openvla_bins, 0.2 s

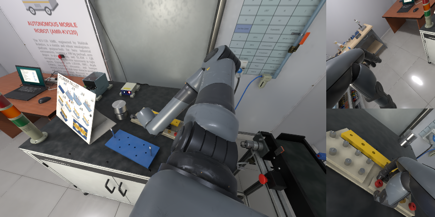R -40 116 760, 0 74 67, 46 -59 66, 13, tips 17 30 122, 26 75 126, 6 44 70, -13 41 62. L -512 278 -115, 0 75 66, 90 29 -33, 96, tips 17 13 122, 29 -106 123, 6 -107 125, -18 -107 121. Base. Head -64 41. Camera 622, 0 -75 -66

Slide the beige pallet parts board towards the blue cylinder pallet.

128 124 129 130 128 128 0 128 130 128 128 126 128 128 128 127 128 128 128 128 128 128 128 128 128 255 128 128 128 128 128 128 128 128 128 128 128 128 128 128 128 128 128
